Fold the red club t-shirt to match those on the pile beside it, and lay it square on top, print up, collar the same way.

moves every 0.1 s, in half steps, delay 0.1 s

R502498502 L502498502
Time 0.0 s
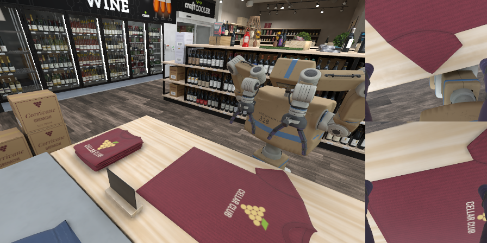C527 R588616458500600500560500420126t500426646i500574647e585541515 L619610403500600500440500580126t500575646i500426647e676538402

R485494511500504502500
R458488523498512504500
R441482531498518506500
R439482535497518508500
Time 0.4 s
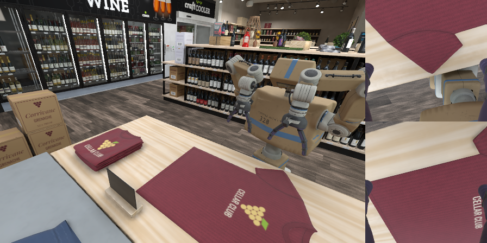C527 R580614461498600499553501415126t500426646i500574647e583541519 L619610403500600500440500580126t500575646i500426647e676538402

R437482533497518508500e504486530
R437482533499518508500e508486527
R439482533499520508500e500492520
R439482533497520508500
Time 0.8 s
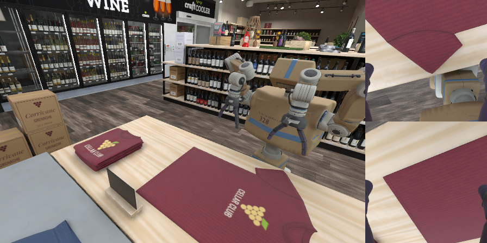C527 R568611467493600499543502410126t500426646i500574647e583538524 L619610403500600500440500580126t500575646i500426647e676538402

R437482533497518508500
R437482533499518508500
R439482531499518508500
R441482531499518508500
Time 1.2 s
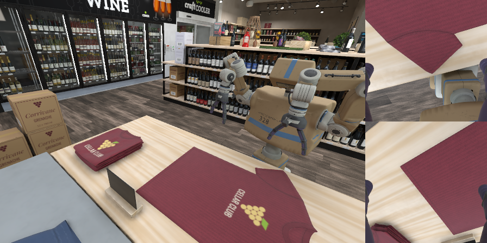C527 R554608474488599498530502404126t500426646i500574647e581538528 L618610404500600500440500580126t500575646i500426647e676538402

R439482531499518510500
R437482533497518510500
R439482531497518508500
R439482531499520508500
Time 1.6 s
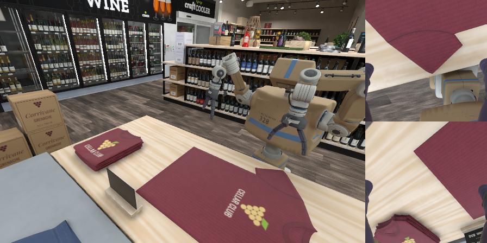C527 R538604481482598498515501401126t500426646i500574647e580538530 L618610404500600500440500580126t500575646i500426647e676538402

R439482531499520508500
R439482531499518508500
R441484531499518510500
R439482531499518510500
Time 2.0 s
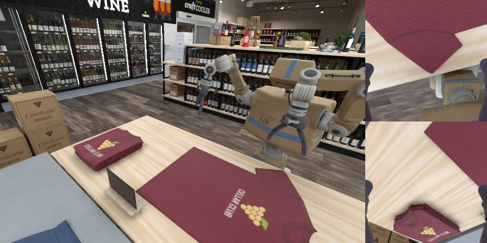C527 R524601488477597501500501400126t500426646i500574647e578540528 L618610404500600500440500580126t500575646i500426647e676538402

R454486524498514506500
R483494509500506504500
hold
hold
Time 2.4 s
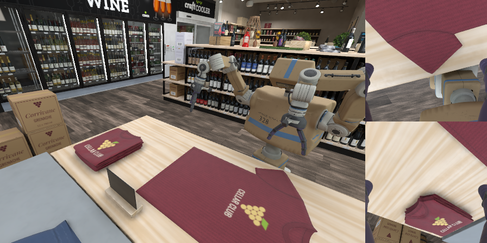C527 R518599491474597501494500400126t500426646i500574647e577542526 L618610404500600500440500580126t500575646i500426647e676538402

hold
hold
R504498502
R506496502
hold
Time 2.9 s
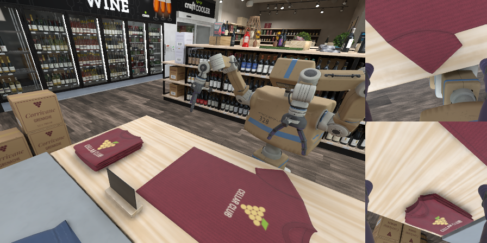C527 R518599491474597502494500400126t500426646i500574647e577542526 L618610404500600500440500580126t500575646i500426647e676538402

hold
hold
L502496500
R504490502e493502493 L502490502e494496500
R504478502e493490491 L504478502e494484500
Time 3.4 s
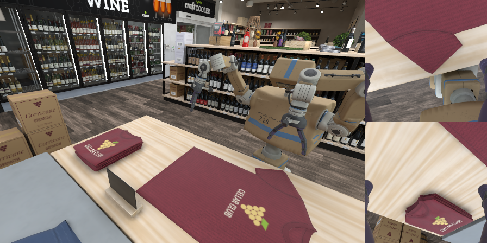C527 R518599491474597502494500400126t500426646i500574647e577541526 L618609403500600500440500580126t500575646i500426647e676537402

R504466502e499474492 L504466502e494472500
R504454500e503464488 L504454500e494464502
R504446500e505462482 L502446500e494458505
R504444502e503462482 L502444500e493456507
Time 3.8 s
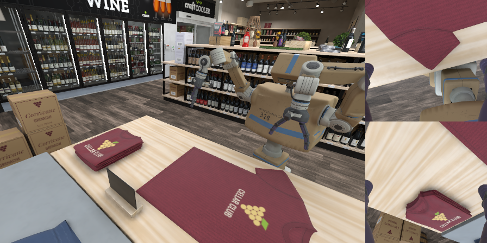C527 R518589491474597502494500400126t500426646i500574647e577533525 L618600404500600500440500580126t500575646i500426647e676529403

R502448502e501462490 L504450502e494458505
R502454500e499462492 L502452502e494458503
R504454500500500500500e498462494 L502454500e494460503
R504454500e500462494 L502456500e494460502
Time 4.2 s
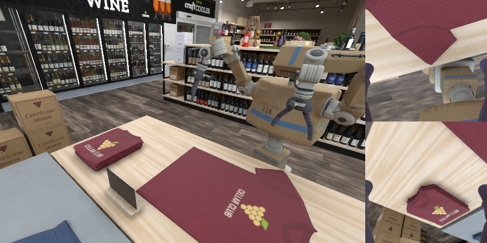C527 R518580491474596501494500400126t500426646i500574647e578526524 L618590404500600500440500580126t500575646i500426647e676522403

R504454502e500462496 L504454502e494460502
R504454502e498462496 L504452502e494460502
R504454502e498462494 L502454500e494460502
R504454500e498462494 L502454500e494460502
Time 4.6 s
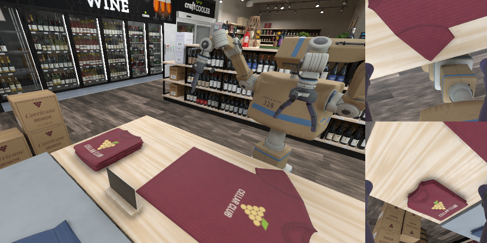C527 R518570491474596501494500400126t500426646i500574647e578517524 L619580404500600500440500580126t500575646i500426647e676512403

R504456500e498462494 L502456500e492462499
R504458502e498464494 L502458500e492464497
R502464502e496462502 L502464500e493466493
R502476502e494472503 L504476502e493476491
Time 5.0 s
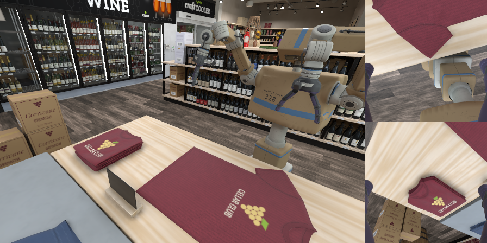C527 R518561491474596501494500400126t500426646i500574647e578507524 L618571403500600500440500580126t500575646i500426647e675503403

hold
hold
hold
hold
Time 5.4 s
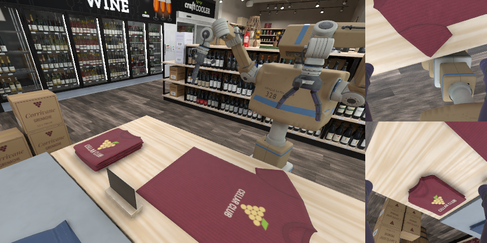C527 R518559491474596501494500400126t500426646i500574647e577503525 L618570404500600500440500580126t500575646i500426647e675500401

hold
B501499501
B505495509
B514489522
B524482536
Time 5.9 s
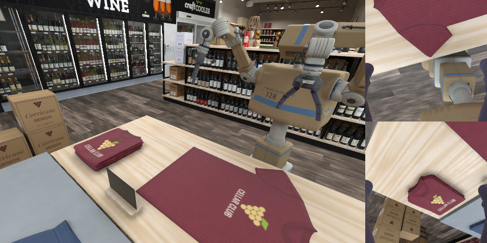C527 R518559490473596501495500400126t500426646i500574647e576503525 L619570403500600500439500579126t500575646i500426647e675500402

R496502500 B531476548
B534473553
B534473553
L508494505 B531476548
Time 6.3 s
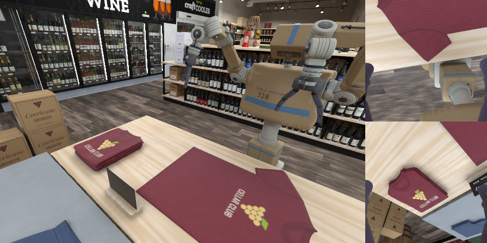C527 R501560466474597497510500401126t500426646i500574647e552504508 L614570396500600500428500569126t500575646i500426647e670500404

B524481538
B515488523
hold
hold
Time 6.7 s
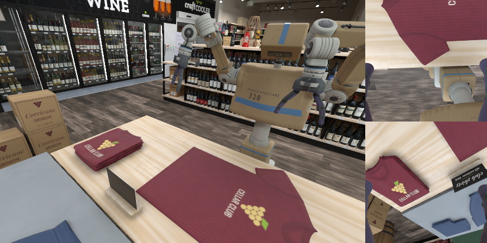C527 R493559451474597495520500402126t500426646i500574647e543503500 L612570392500600500422500562126t500575646i500426647e669500405

hold
hold
hold
hold
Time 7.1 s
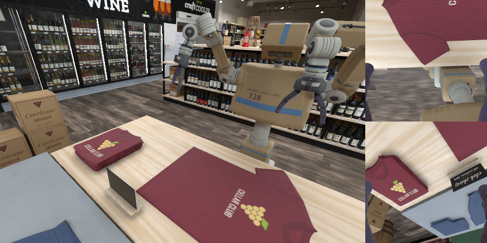C527 R494559451474596495520500402126t500426646i500574647e542503500 L613570393500600500422500562126t500575646i500426647e668500405

hold
hold
hold
hold
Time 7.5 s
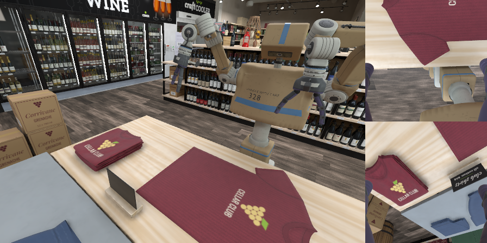C527 R494559451474596495520500402126t500426646i500574647e542503500 L613570392500600500422500562126t500575646i500426647e668500405

R506518504502486500500t500509500i500491500 L506516495500490500500t500491500i500510500
R509538507504472498500t500512500i500488500e475498536 L511532491500480500500t500488500i500512500e508510481
R513544509504468498500t500511500i500489500 L513538489500478500500t500489500i500511500e511508483
R515542509504466498500t500508499i500490499 L515538489500478500500t500492500i500511500e510514479
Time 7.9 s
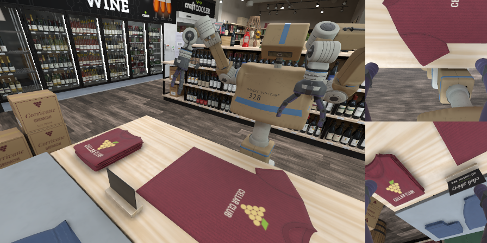C527 R495564452476597494532502405111t500436646i500564647e538503506 L614574391500600500416500555111t500564646i500437647e670501402

R513544507504466498500t500506500i500489500 L515540489500476500500t500494500i500511500
R513544507504466498500t500505500i500489500 L513538489500476502500t500495500i500511500
R513542507504468498500t500506500i500490500 L513538487500478502500t500494500i500509500
R513542507504468498500t500507500i500496500 L513538487500478500500t500493500i500504500
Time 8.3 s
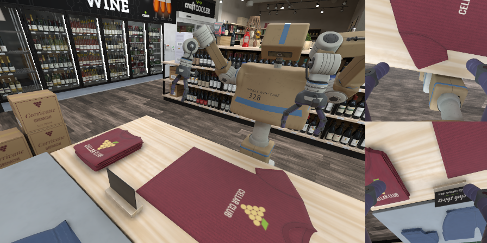C527 R497573453478597491553505415093t500443646i500553647e534504511 L616582388500600500409500541093t500557646i500448647e672505397

R513544509504466498500t500508500i500497500 L515538489500476500500t500492500i500504500
R511542509504466498500t500499500i500495500e471524512 L513538489498476500500t500501500i500505500
R511542509504468498500t500509500i500478498e471526508 L513538489498478500500t500492500i500521498
R511544507504468498500t500502500i500499500e471528506 L513538487500478500500t500498500i500500499
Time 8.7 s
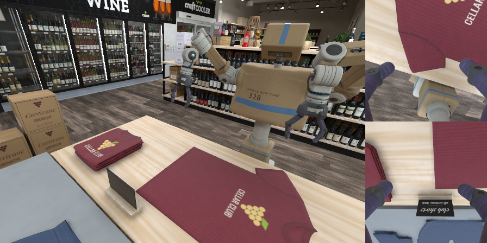C527 R499583454481598490572507431080t500450646i500547647e528508515 L619591385500600500403500525080t500550647i500454647e673510392

R513542507504468498500t500503500i500499500e474530504 L513538487500478500500t500499500i500497500
R513542507504468498500i500511501e476528502 L513538487500478502500t500501499i500490500
R513544507504466498500i500506500e476530500 L513538489500476502500i500495500
R511542507504466500500e476532498 L513536489500476500500
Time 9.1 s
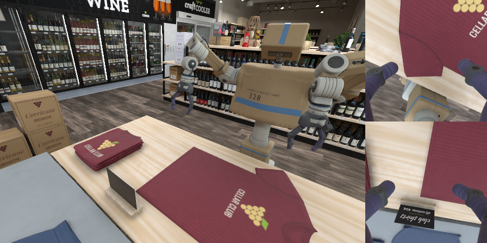C527 R502594456485598489588508453073t500453646i500543647e521515517 L621601382500600501400500506075t500548646i500456646e675516386

R511544509504466500500 L513538489500478500500
R511542507504468498500 L513538489498478500500
R513542507504468498500e480534494 L515538487498476500500
R511542507504468498500e480536494 L513536487500478500500
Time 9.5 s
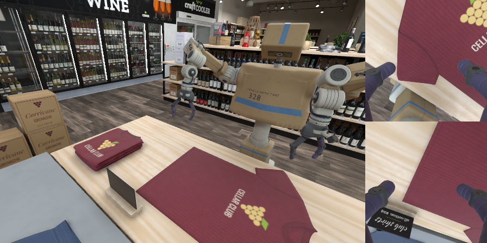C527 R504603457489599489596508475076t500453646i500546647e518520517 L623609379500600500400500490077t500547646i500454646e675520383

R511544509504468498500e483534493 L513536489500478502500
R511542507504468500500e485534491 L513538489500478502500
R511542507504468500500 L513538489500478500500
R511542507504466498500 L513538487498476500500
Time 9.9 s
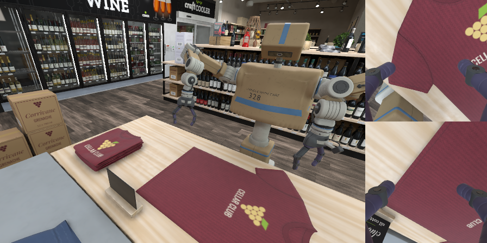C527 R506613458492599490600508499076t500453646i500546647e514527517 L625618376500600500404500474077t500547646i500454646e676526379

R511542507504466498500 L513538487498476500500
R513542507504468498500e489534487 L513538489500478500500
R513544507504468500500e489536487 L513536489500478502500
R511542507504468500500e493530485 L511536489500478502500
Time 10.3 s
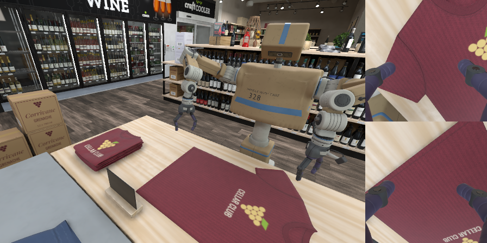C527 R508623459495600492597507524076t500453646i500546647e512533515 L628627373500600500410501457077t500547646i500454646e676532377

R511542507504466498500e495530484 L513538489500476500500e503540486
R511542507504468498500e493534485 L513538487498478500500e503542488
R511542507504468500500e495532484 L513538487498478500500
R511542507504468500500 L513536489500478500500
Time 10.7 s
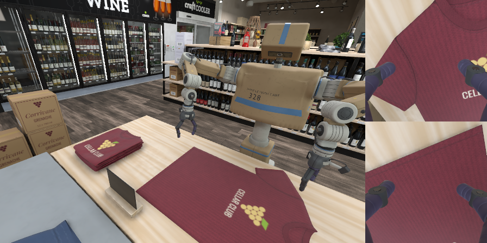C527 R511635460498600495586504550076t500453646i500546647e510541512 L631636370500600500420500440077t500547646i500454646e678541374

R511544507504468498500 L511536489500476502500
R513544507504466498500 L513538489500476502500
R511542507504466500500 L513538489500478500500
R511540507504470500500e499536484 L511536489498480500500
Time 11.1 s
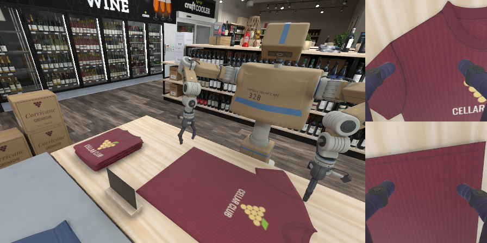C527 R513645462500600498571501570076t500453646i500546647e510546508 L633645367500600501431500427077t500547646i500454646e679547372

R507524507502482500500 L507520493498486500500
R504506504500494500500 L504504500
hold
hold
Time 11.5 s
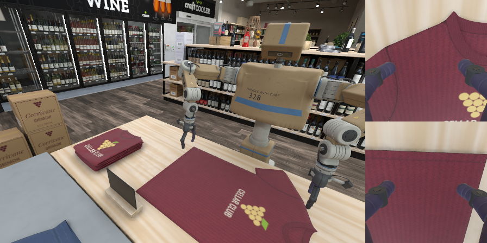C527 R514649462500600500562500578076t500453646i500546647e510549508 L634649366500600500438500422077t500547646i500454646e679549372

hold
R500498502
L500496502
L500494502
hold
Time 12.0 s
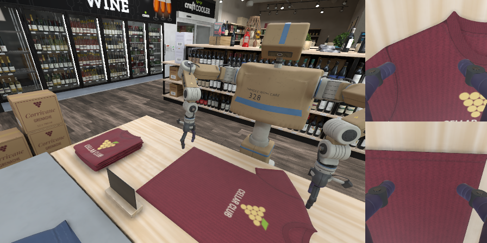C527 R514649462500600500563500578076t500453646i500546647e510549508 L634649366500600500437500422077t500547646i500454646e679549372

hold
hold
R502516502 L502516506
R502534504 L501536508
R502542506 L502544506
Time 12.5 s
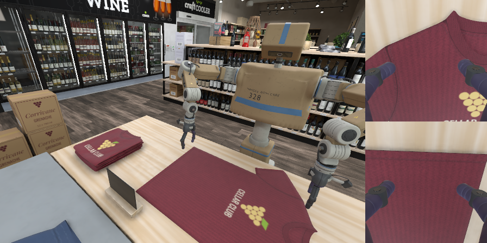C527 R514652462500600500563500578076t500453646i500546647e510552507 L634652366500600500437500422077t500547646i500454646e678551372

R502542506500500500500 L503544506
R503542506 L503542508500500502500
R503540506 L501542508
R502540506 L501542508
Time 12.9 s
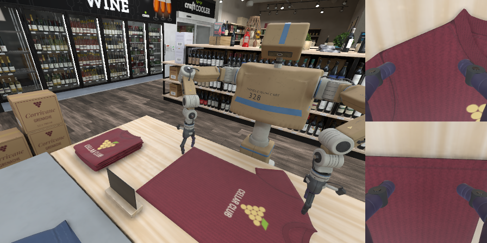C527 R514661463500600500563500578076t500453646i500546647e510557506 L634660367500600500437500422077t500547646i500454646e677557372

R502540506e502538496 L502540506e492538503
R502522506e502532500 L502524504e498532500
R502506504 Le500516500
hold
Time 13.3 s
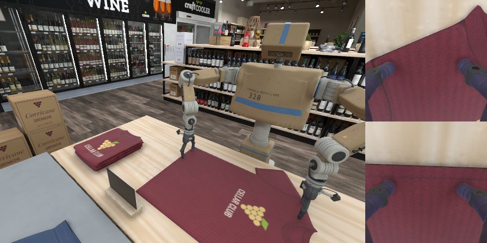C527 R514669464500600500563500578076t500453646i500546647e510563506 L634669368500600500437500422077t500547646i500454646e676564372

hold
hold
hold
hold
R502500502 L502500502
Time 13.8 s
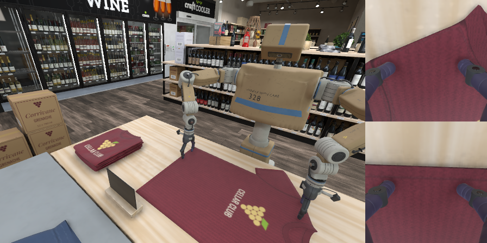C527 R514669464500600500563500578076t500453646i500546647e510564506 L634669368500600500437500422077t500547646i500454646e676564372

R502502502 L502502502
R502502502 L502504502
R502502500 L502502502
R502502500 L502502502
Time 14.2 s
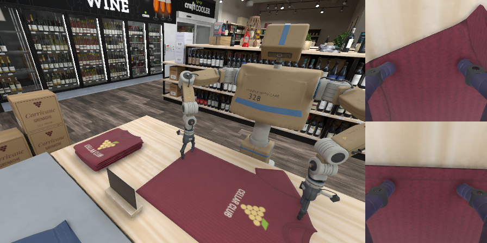C527 R514670464500600500563500578076t500453646i500546647e510564506 L634670368500600500437500422077t500547646i500454646e676564372

R502502502 L502502500
R500504502 L502502500
L502504502
R502502502
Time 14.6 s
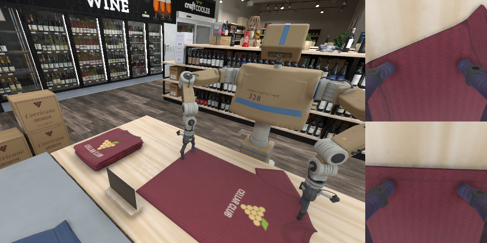C527 R514670464500600500563500578076t500453646i500546646e510565506 L634670368500600500437500422077t500547646i500454646e675565372

Li500500501
hold
Rt500500499 Lt500499501
L502502502
hold
Li500500501
hold
Rt500506501i500495501 L502502502t500496500i500505501
Li500505500
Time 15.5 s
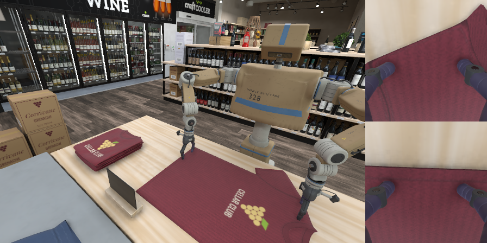C527 R514670464500600500563499578076t500453645i500546646e510565505 L634670368500600500437500422077t500547646i500454646e675565372

Ri500495500 Li500505500
Rt500505500i500495500 Lt500496500i500505500
Ri500495500 Lt500496500i500505501
Rt500505500i500495500 Lt500496500i500506501
